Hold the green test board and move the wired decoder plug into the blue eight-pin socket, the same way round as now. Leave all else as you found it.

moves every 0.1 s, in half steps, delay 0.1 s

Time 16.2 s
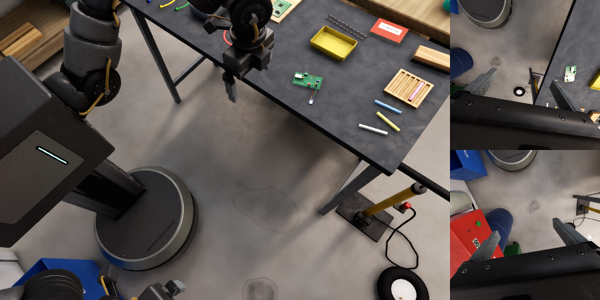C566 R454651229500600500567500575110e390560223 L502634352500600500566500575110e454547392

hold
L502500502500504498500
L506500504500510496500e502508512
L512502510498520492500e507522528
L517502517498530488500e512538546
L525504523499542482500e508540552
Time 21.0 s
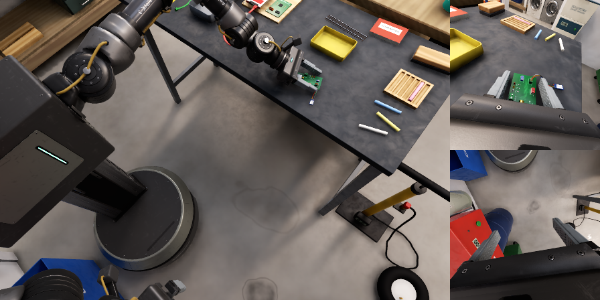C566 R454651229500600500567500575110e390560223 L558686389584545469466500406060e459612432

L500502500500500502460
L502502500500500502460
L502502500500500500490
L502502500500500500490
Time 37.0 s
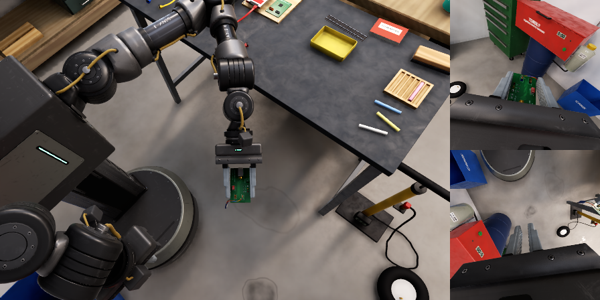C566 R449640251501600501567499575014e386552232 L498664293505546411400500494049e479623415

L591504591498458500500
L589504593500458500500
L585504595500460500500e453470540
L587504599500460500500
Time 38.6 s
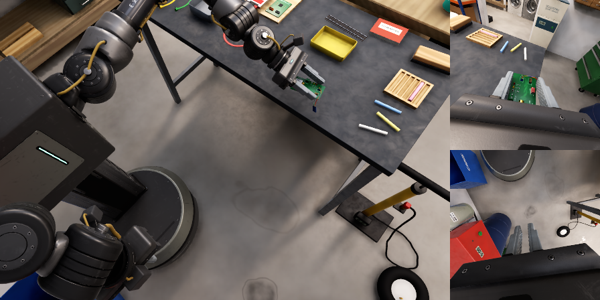C566 R449640251501600501567499575014e386552232 L554669372579545459455499411049e455606433

L518540573500478500500
L510546556500486500500
L507548544500490500500e508516498
L505546532e512522496
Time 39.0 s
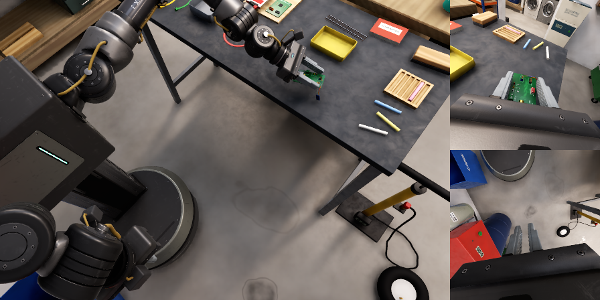C566 R449640251501600501567499575014e386552232 L557677384583545468465500407049e456607433

L505538524
L505534518
L504528514
L504522512
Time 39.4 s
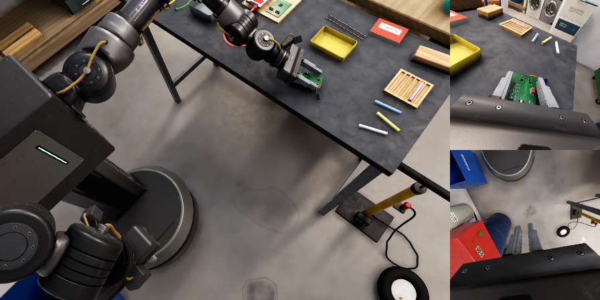C566 R449640251501600501567499575014e386552232 L558684388584545469465500406049e458610432

L502516506
hold
L500504500500500500511
hold
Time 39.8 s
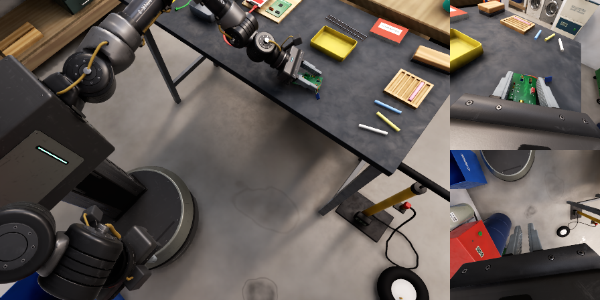C566 R449640251501600501567499575014e386552232 L558686389584545469465500406049e459611431

hold
hold
hold
hold
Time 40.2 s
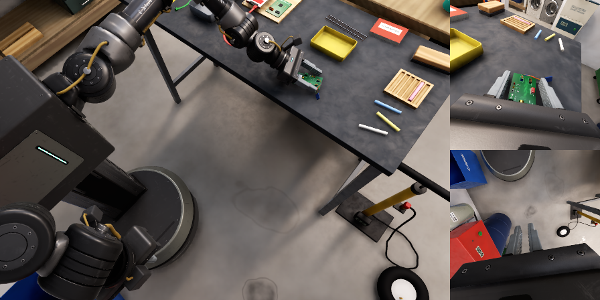C566 R449640251501600501567499575014e386552232 L558686389584545469465500406060e459611431

hold
L494498502
L488494504
L478486507
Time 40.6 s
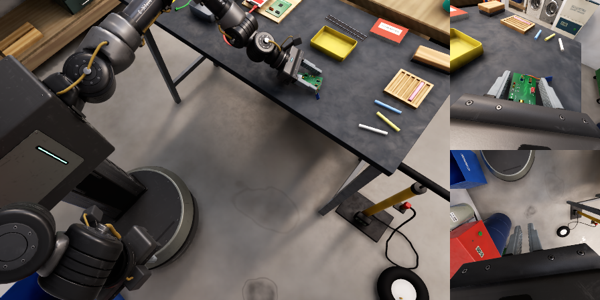C566 R449640251501600501567499575014e386552232 L557686389584545469465500406060e459611432

L468476511
L459458515
L455442516
L457430517
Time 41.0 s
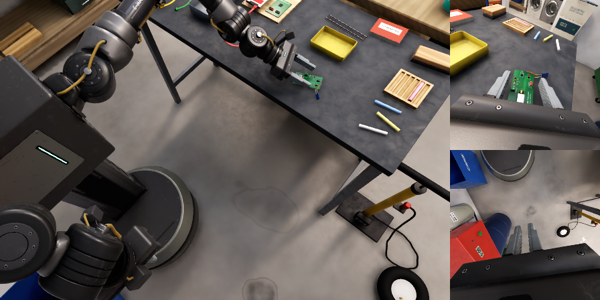C566 R449640251501600501567499575014e386552232 L550679392584545469466500406060e451605435

L459430515
L470444511
L480462507
L492482504
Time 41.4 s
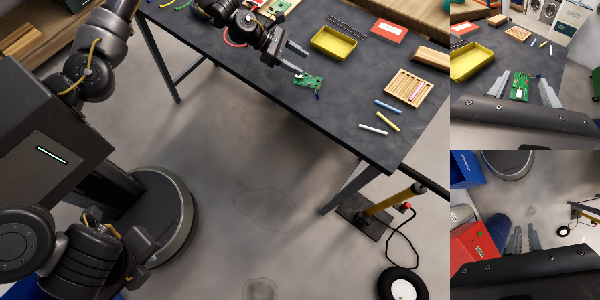C566 R448640251501600501567499575014e386552232 L544668394584545469466500406060e442597437

hold
hold
hold
hold
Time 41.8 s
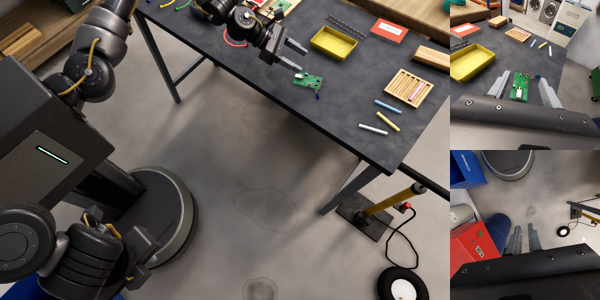C566 R449640251501600501567499575014e386552232 L544668394584545469465500406060e442597437

hold
hold
hold
hold
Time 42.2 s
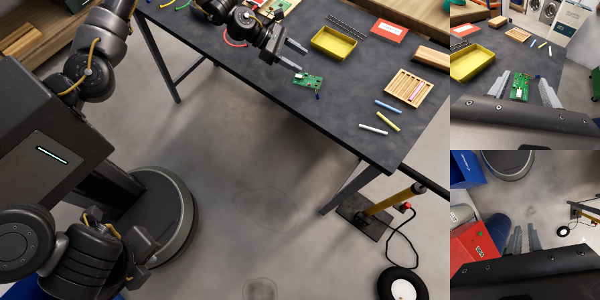C566 R449640251501600501567499575014e386552232 L544668394584545469465500406060e442597437

hold
hold
hold
hold
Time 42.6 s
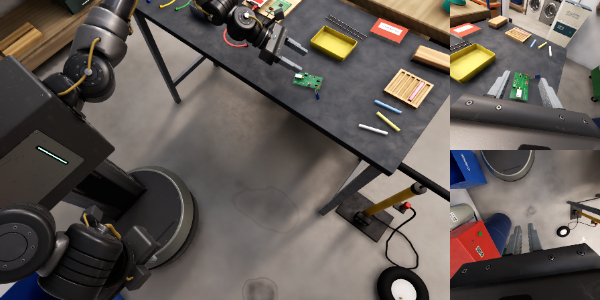C566 R449640251501600501567499575014e386552232 L544668394584545469465500406060e442597437

done
